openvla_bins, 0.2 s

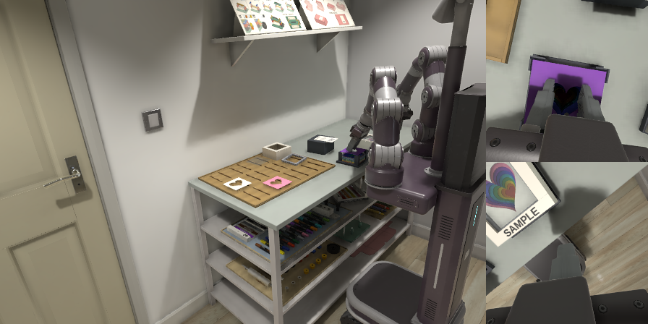R 816 -159 1660, 5 89 46, 97 -15 17, 0. L 556 -73 1604, -23 75 62, 72 -30 63, 33. Base. Camera 1445, -8 -93 -37

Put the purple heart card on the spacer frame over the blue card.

128 128 128 128 128 128 0 129 136 131 128 128 128 94 128 128 128
